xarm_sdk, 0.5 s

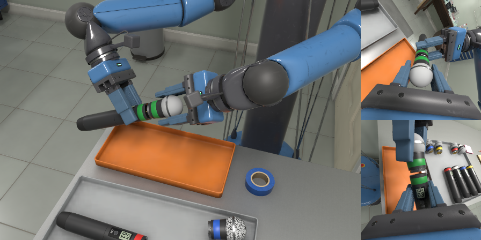R 368 -349 128, 48 56 -68, 87 -19 46, 35. L 365 -282 155, -17 -82 -54, -75 -25 61, 47. Camera 882 -159 645, -70 -12 -70, -17 98 0
right.set_servo_cartesian([368.4, -349.5, 127.9, 145.8, -35.0, 99.1])
right.set_gripper_position(318)
left.set_servo_cartesian([365.0, -281.9, 155.3, 131.5, -35.2, -38.4])
left.set_gripper_position(428)

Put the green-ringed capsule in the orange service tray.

right.set_servo_cartesian([411.2, -348.4, 113.9, 156.2, -30.1, 94.1])
right.set_gripper_position(230)
left.set_servo_cartesian([365.8, -269.5, 139.9, 136.8, -41.7, -42.9])
left.set_gripper_position(343)
